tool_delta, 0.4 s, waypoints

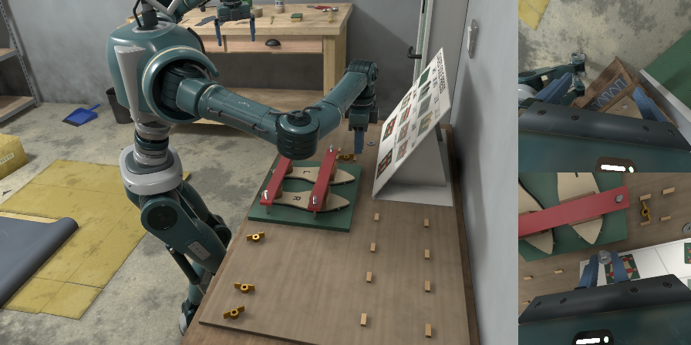R 224 607 1078, 0 100 1, 29 -1 96, 24. L -117 443 1622, -1 100 0, 97 1 22, 110. Base. Camera 730, -4 53 85, 100 8 0

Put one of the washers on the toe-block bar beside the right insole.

R549354493501500500490 L500500500500500500500 B500500500
